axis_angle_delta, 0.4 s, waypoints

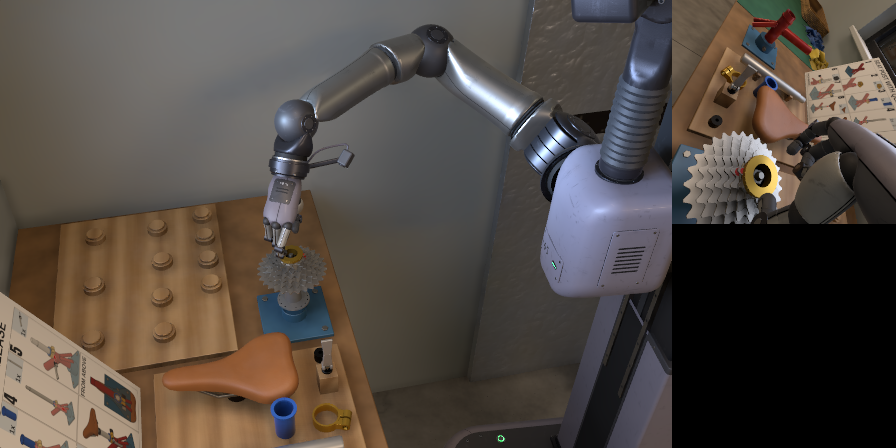R 538 -83 174, -1 -2 -100, 39 92 -2, 29, tips 13 10 91, 13 68 92, 5 37 62, -8 34 55. Base. Camera 563 873 1044, -8 -75 -65, -99 11 -1

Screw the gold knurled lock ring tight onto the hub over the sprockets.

position: 0.0 0.2 -0.2; rotation: 0.02 0.01 1.00 52.5; gripper: 2.9; thumb: 0.0 0.0 0.0; index: 0.0 -0.1 0.0; middle: 0.0 0.0 0.0; ring: 0.0 0.0 0.0
base: 0.0 0.0 0.0
